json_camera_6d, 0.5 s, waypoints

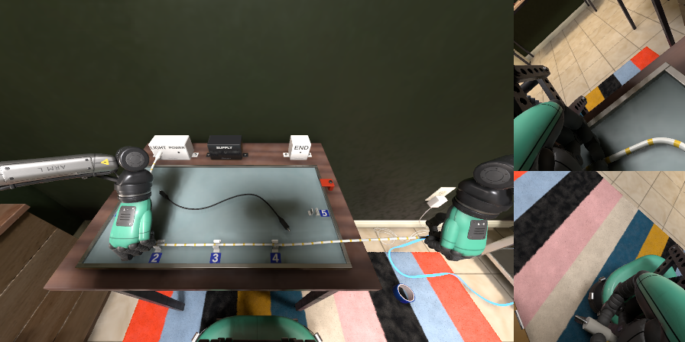R 440 169 435, 0 37 93, 1 93 -37, 0, tips 18 36 106, 19 57 107, 6 45 63, -10 43 56, -22 41 51. L -278 184 422, 0 70 72, 4 -72 70, 0, tips 18 -38 107, 19 -51 108, 6 -45 63, -10 -43 56, -22 -42 51. Base. Head 0 35. Camera 429, 0 -69 -72
{"right": {"position": [0.440, 0.169, 0.435], "rotation": [1.000, -0.010, -0.001, 0.009, 0.930, -0.366], "gripper": 0.000, "thumb": [0.018, 0.036, 0.106], "index": [0.019, 0.057, 0.107], "middle": [0.006, 0.045, 0.063], "ring": [-0.010, 0.043, 0.056], "little": [-0.022, 0.041, 0.051]}, "left": {"position": [-0.278, 0.184, 0.422], "rotation": [-0.999, -0.030, 0.025, 0.039, -0.715, 0.698], "gripper": 0.000, "thumb": [0.018, -0.038, 0.107], "index": [0.019, -0.051, 0.108], "middle": [0.006, -0.045, 0.063], "ring": [-0.010, -0.043, 0.056], "little": [-0.022, -0.042, 0.051]}, "base": [0.000, 0.000, 0.000], "head": [0.002, 0.614]}

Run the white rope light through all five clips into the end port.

{"right": {"position": [0.440, 0.169, 0.435], "rotation": [1.000, -0.007, -0.001, 0.006, 0.931, -0.364], "gripper": 0.000, "thumb": [0.022, 0.052, 0.098], "index": [0.023, 0.040, 0.094], "middle": [0.006, 0.044, 0.063], "ring": [-0.010, 0.043, 0.056], "little": [-0.021, 0.041, 0.052]}, "left": {"position": [-0.279, 0.183, 0.423], "rotation": [-0.999, -0.028, 0.025, 0.038, -0.715, 0.698], "gripper": 0.000, "thumb": [0.020, -0.056, 0.095], "index": [0.023, -0.035, 0.095], "middle": [0.006, -0.045, 0.063], "ring": [-0.010, -0.043, 0.056], "little": [-0.021, -0.041, 0.052]}, "base": [0.000, 0.000, 0.000], "head": [0.003, 0.615]}
